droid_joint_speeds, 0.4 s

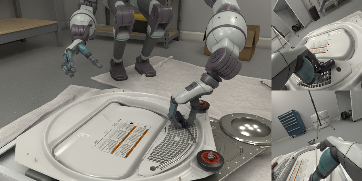R joints 5 3 19 124 9 -19 70, 518 -376 251, 73 35 -59, 48 -88 6, 119, tips 21 -14 152, 34 130 154, 9 130 155. L joints 102 7 -82 39 105 -55 -85, 861 -86 124, 0 0 -100, 16 99 0, 21, tips 22 -34 154, 34 -76 155, 9 -75 155. Torso joints 15. Camera 1542 -504 600, -86 30 -41, 33 94 0

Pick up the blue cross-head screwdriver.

[0.00, 0.00, 0.00, 0.00, 0.00, 0.00, 0.00, 0.00, 0.000, 0.000, 0.000, 0.000, 0.000, 0.000, 0.000, 0.000, 0.000, 0.00, 0.00, 0.00, 0.00, 0.00, 0.00, 0.00, 0.98, 0.005, -0.054, -0.018, -0.004, 0.026, -0.009, -0.003, 0.020, -0.013, 0.000]
